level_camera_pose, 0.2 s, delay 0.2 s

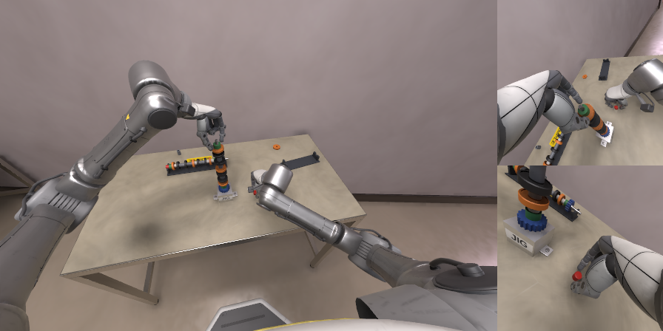R 30 627 451, -9 100 -3, -27 0 96, 16, tips 15 28 134, 17 73 136, 7 47 80, -11 43 72. L -103 348 439, 13 99 -9, -54 0 -84, 19, tips 15 -26 134, 17 -76 135, 7 -47 80, -11 -43 71. Base. Camera 1403, 0 72 70, 100 0 0
R508657363491600497473500596016t500500500i500500500m500500500r500500500 L474587360513599491446500416019t500500500i500500500m500500500r500500500 B500500500

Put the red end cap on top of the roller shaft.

Rt500501500i499499500r500500499 Li500501500m500501500r500500499
